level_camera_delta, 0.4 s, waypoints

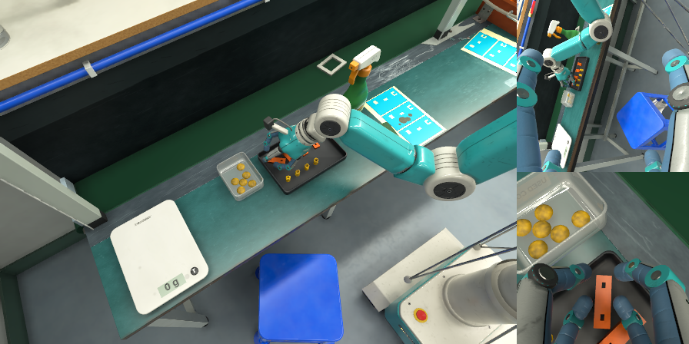R -1 652 400, -59 80 7, 64 42 64, 33, tips 0 -23 123, 23 0 123, 0 23 123, -23 0 123. L 376 388 -171, -10 47 88, 97 24 -2, 126, tips 0 73 123, 73 0 123, 0 -73 123, -73 0 123. Camera 683, -5 88 48, 100 6 0

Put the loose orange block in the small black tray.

R503461500500500501534t500480500i520500500m500520500r480500500 L500500500
